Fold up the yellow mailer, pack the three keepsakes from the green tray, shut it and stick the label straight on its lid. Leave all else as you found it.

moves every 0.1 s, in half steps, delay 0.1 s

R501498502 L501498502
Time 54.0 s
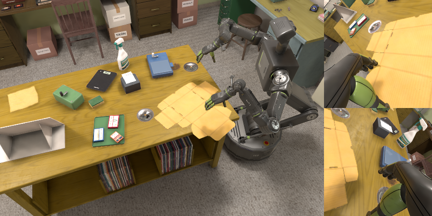C550 R569794608501600500400501501096t515488623i521606624m504606625r487607622l472604602e611766679 L576805511500600500600500500096t515512623i521394624m504394625r487393622l472396602e647798467

R501492502 L501492502
R501478502e500482500 L501478502e498482501
R503462503e500464500 L503460503e500464500
R503452503e500456500 L503450503e500454500
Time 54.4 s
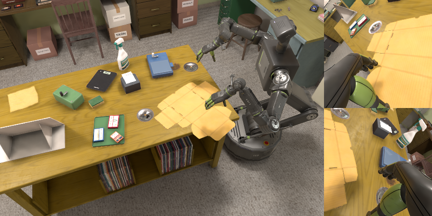C550 R569789608501600500400501501096t515488623i521606624m504606625r487607622l472604602e611761679 L576800511501600500600499500096t515512623i521394624m504394625r487393622l472396602e646794467

R503454503e500456500 L503454503e500456500
R503462500e500460500 L501462502e504460499
R503478500e500474500 L501476502e504474499
R501492502 L503490500
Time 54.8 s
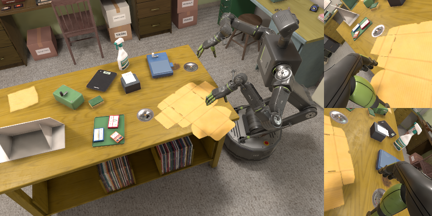C550 R570782608501600500400501501096t515488623i521606624m504606625r487607622l472604602e611754679 L576793511501600500600499500096t515512623i521394624m504394625r487393622l472396602e646786467

hold
hold
hold
hold
B500500503
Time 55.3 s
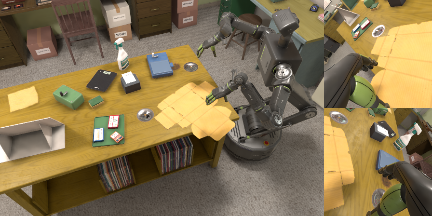C550 R569782608501600500400501501096t515488623i521606624m504606625r487607622l472604602e611753679 L577793511501600500600499500096t515512623i521394624m504394625r487393622l472396602e647785467

B500501511
B500502524
B501502536
B501503547
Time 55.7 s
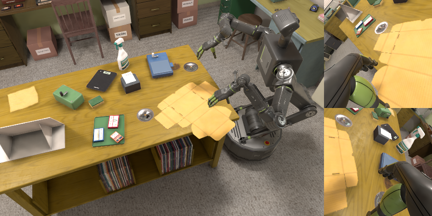C550 R569782601501600500400501496096t515488623i521606624m504606625r487607622l472604602e608753676 L581792505501600500600499505096t515512623i521394624m504394625r487393622l472396602e651785465

L501498502 B501504556
B501504564
B501504569
B500505574
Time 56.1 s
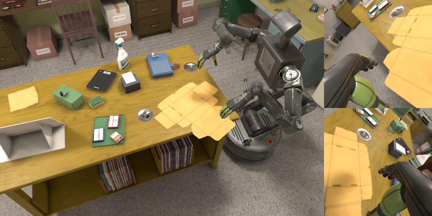C550 R568782578501600501402501479096t515488623i521606624m504606625r487607622l472604602e595753660 L597793485501600500598499522096t515512623i521394624m504394625r487393622l472396602e672785458

B500505576
B501505575
B501504573
B501504568
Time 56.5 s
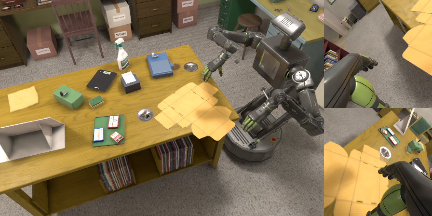C550 R576782544501600501411501455096t515488623i521606624m504606625r487607622l472604602e580753627 L627793462500600501589499546096t515512623i521394624m504394625r487393622l472396602e710785456

B501504563
B501504554
B501503544
B500502533
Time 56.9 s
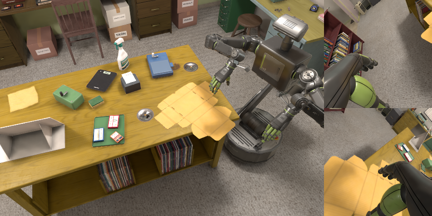C550 R584782525501600501419501441096t515488623i521606624m504606625r487607622l472604602e575753610 L648793452500600501580499560096t515512623i521394624m504394625r487393622l472396602e728785458

B500501521
B500500509
hold
hold
